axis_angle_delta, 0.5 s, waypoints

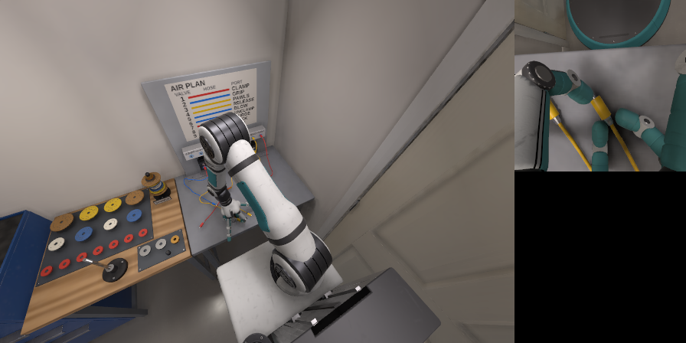R 404 62 9, -34 -20 -92, 79 47 -40, 33, tips 0 -25 133, 113 -37 129, 15 19 132, -14 19 132, -112 -36 130. Base. Camera 12 153 880, 57 -29 -77, -45 -89 0

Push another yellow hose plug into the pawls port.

position: -0.1 0.0 -0.2; gripper: 2.5; thumb: 0.0 0.5 0.0; index: 0.0 0.0 0.0; middle: -0.3 -0.3 0.1; ring: 0.3 -0.3 0.1; little: -0.1 0.0 -0.1
